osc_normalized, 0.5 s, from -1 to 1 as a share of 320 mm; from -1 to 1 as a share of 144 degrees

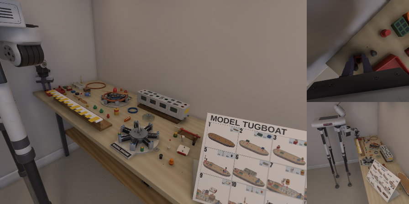R 466 562 14, 8 12 -99, 87 -50 1, 23. Base. Camera 40 -805 501, 75 52 -41, 60 -80 8

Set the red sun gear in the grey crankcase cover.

[-0.001, 0.001, 0.057, 0.000, 0.000, 0.000, 0.75, 0.000, 0.000, 0.000]
